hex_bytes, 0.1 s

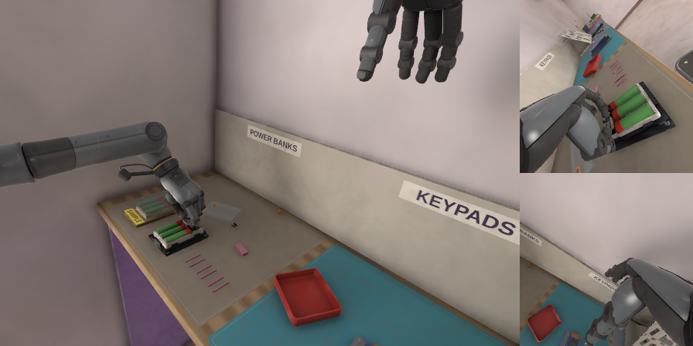R 168 16 369, 0 100 0, 79 0 62, 96, tips 17 -13 122, 29 106 124, 6 107 125, -18 107 121. L -154 430 610, 15 98 12, -81 5 58, 7, tips 17 -29 107, 25 -61 109, 6 -44 67, -13 -41 60. Camera 457, 3 42 91, 100 -7 0

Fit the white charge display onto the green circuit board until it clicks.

8008008008008008000008008008008008008008008008008008008007FD8077E6800800800FFF800800800800800800800800800800800800
